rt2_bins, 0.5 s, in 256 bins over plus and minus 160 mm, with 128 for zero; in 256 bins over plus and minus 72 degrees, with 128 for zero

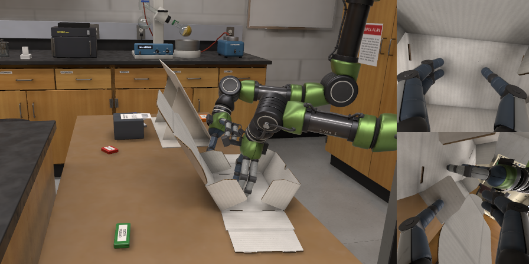R 493 -115 91, 9 93 -35, -45 35 82, 71, tips 0 -45 146, 12 43 147, -12 43 147. L 463 -4 21, 24 2 -97, -4 -100 -3, 70, tips 0 44 145, 12 -43 147, -12 -43 146. Base. Camera 692 947 464, -12 -95 -29, -99 11 3

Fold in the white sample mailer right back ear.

0 139 147 115 128 132 127 116 128 128 128 128 128 128 128 128 128 128 128 128 128 128 128 105 128 128 128 128 128 128 128 128 128 128 128 128
